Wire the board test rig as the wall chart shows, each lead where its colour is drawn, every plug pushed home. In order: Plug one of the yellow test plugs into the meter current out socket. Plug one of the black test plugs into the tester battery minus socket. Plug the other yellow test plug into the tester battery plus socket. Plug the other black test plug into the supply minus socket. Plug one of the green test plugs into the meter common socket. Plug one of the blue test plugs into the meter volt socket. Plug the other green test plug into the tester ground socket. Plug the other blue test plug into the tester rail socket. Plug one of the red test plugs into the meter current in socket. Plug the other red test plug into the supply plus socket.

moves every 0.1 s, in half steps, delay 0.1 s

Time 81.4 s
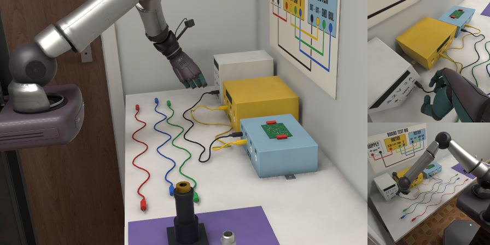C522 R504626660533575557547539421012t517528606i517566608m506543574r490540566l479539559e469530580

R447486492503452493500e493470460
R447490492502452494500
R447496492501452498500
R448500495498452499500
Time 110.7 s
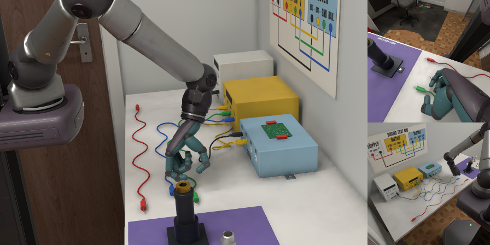C522 R495638508536585462407535490012t517528607i517567608m506543574r491540566l479539559e449526498

hold
R499498502
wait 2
R499506497499500506500
R500514491498500514500
R499526482497500523500
R500534476495500531500
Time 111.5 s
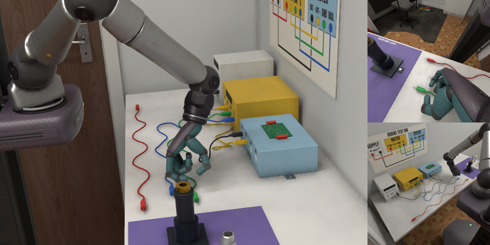C522 R495639507533586462406532490012t517528607i517567608m506543574r491540566l479539559e450528498

R500538476496500533500
R501538478496500533500
R500534485496498529500
R500530491497498523500
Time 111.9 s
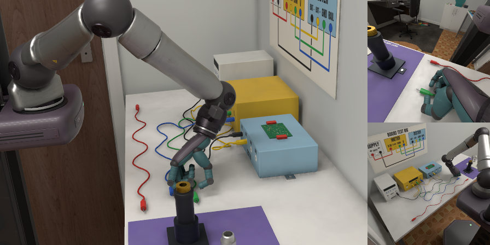C522 R495646503515590460401511489012t517528607i517567608m506543574r491540566l479539559e458536499

R499522497497500518500
R498516499499500513500
hold
R497504501
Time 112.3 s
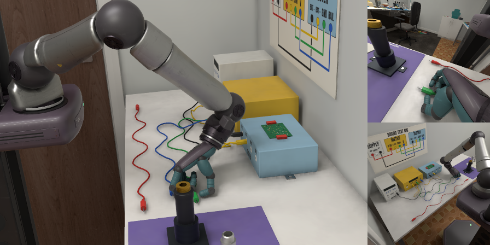C522 R494650502505591458401501489012t517528607i517567608m506543574r491540566l479539559e463543501

hold
hold
Rt500505500i501495500
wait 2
Ri500495500
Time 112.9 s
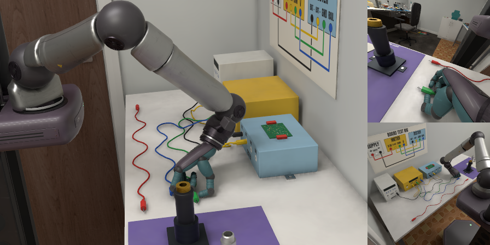C522 R494650502505591459401500489007t518531606i518563608m506543574r491540566l479539559e463544501

hold
Rt499498500i500496500
Rt499499500i500499500
Rt500504498i501496498m500500498r499500499l500500499
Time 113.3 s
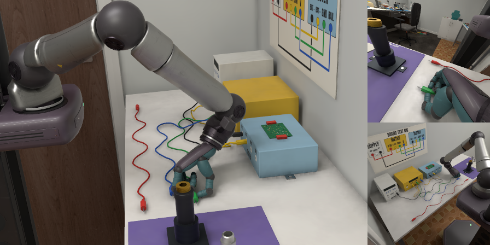C522 R494650502505591459401500489004t518532606i518559608m506543574r491540566l479539559e463544501

Rt500508496i501493496m500500497r499500497l500500497
Rt501509496i502492496m500500497l501500497
R498496499498498499500t500506498i501494498m500500497r500500497
R498490499496492498500t500503500i500497500m500500497r500500497l501501498
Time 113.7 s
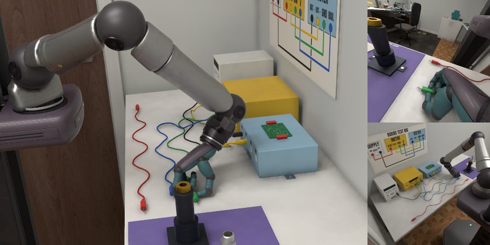C522 R494650502505591459401500489001t518534605i519558607m506543572r490540564l479539558e463544501

R498480499493484495500i500497499m500500497l500500498
R497468501491476490500m500500497r500500497l500500498
R498456504489468486500i501496498m500500497r500501497l500500498
R500448509487462486500e478442516
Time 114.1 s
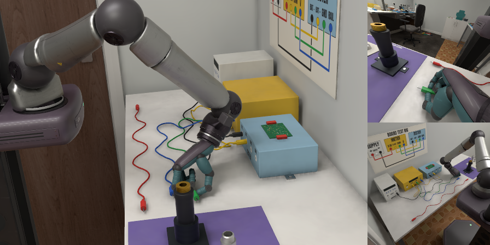C522 R494647502510589456402502481002t518534606i518558608m507543568r490540560l479540555e462540502

R504444517487458484500m500500497r500501498l500501498
R506442522487458484500
R509442530490458483500
R513446536495458482500m500501499r500501499l500501499
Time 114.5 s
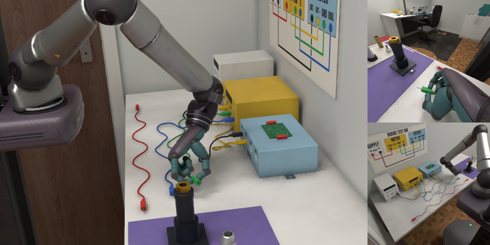C522 R496638504529584455409509459002t518534606i519558608m507544564r490541558l478541552e458530505

R514450543498456484500
R517456547500456485500
R519462552504456486500
R522468555506454487500
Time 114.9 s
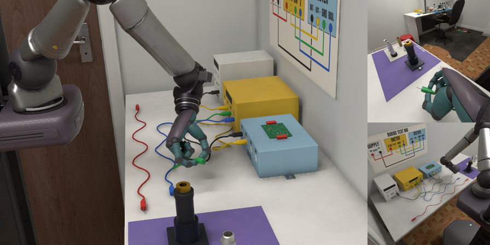C522 R499629511547580462424516437002t518534606i519558608m507544563r490542557l478542552e454520510

R523476558508454491500
R522486560509454493500e482482501
R523496558512456497500
R521508557513456499500
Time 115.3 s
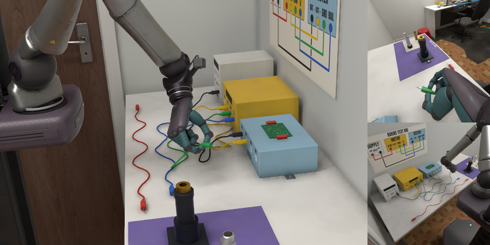C522 R503625520559578478442522422002t518534606i519558608m507544563r490542557l478542551e450515512

R523516553514456502500
R519524552514454504500
R520530546515454506500
R516536539514456508500
